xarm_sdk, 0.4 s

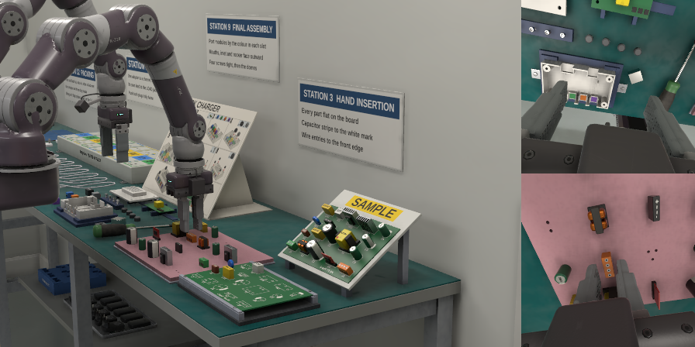R 466 -43 38, 0 0 -100, -100 0 0, 22. L 418 291 154, 0 0 -100, 0 -100 0, 94. Base. Camera -356 -1762 555, 49 84 -21, 86 -51 -1
right.set_servo_cartesian([465.9, -43.1, 38.4, -180.0, -0.2, -89.8])
right.set_gripper_position(200)
left.set_servo_cartesian([418.2, 291.1, 154.3, 179.9, 0.1, 0.0])
left.set_gripper_position(850)
base.move(0.0, 0.0, 0.0)

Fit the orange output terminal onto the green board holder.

right.set_servo_cartesian([465.8, -42.7, 24.2, -179.6, 0.0, -90.3])
base.move(-0.1, 0.0, 0.0)
